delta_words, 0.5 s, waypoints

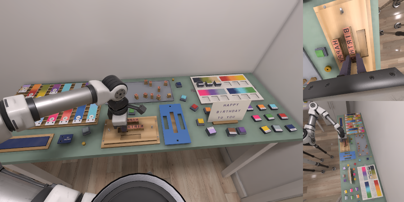R -117 524 326, 0 100 0, 8 0 -100, 16. Base. Head -13 48. Camera 571, 0 74 67, 100 0 0

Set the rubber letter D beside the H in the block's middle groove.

R right 1 down 8 close 7 B499500500
